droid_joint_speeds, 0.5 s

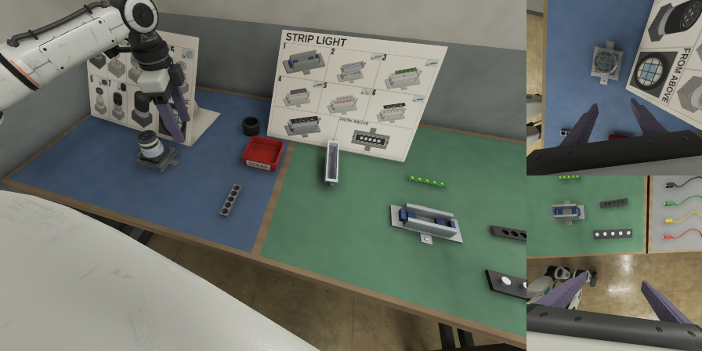R joints 112 81 -84 109 -76 115 -148, 351 -420 256, 0 0 -100, 0 -100 0, 128. L joints 68 70 -59 89 83 -98 136, 468 454 113, 4 -3 -100, 87 50 2, 75. Torso joints 331. Base. Head 28 50. Camera 138 36 495, 57 30 -77, 47 -88 0

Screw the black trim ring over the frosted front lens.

[0.00, 0.00, 0.00, 0.00, 0.00, 0.00, 0.00, 0.00, 0.09, -0.62, -0.01, -0.38, -0.24, 0.07, 0.66, 0.33, 0.000, 0.000, 0.000, 0.000, 0.00, 0.00]
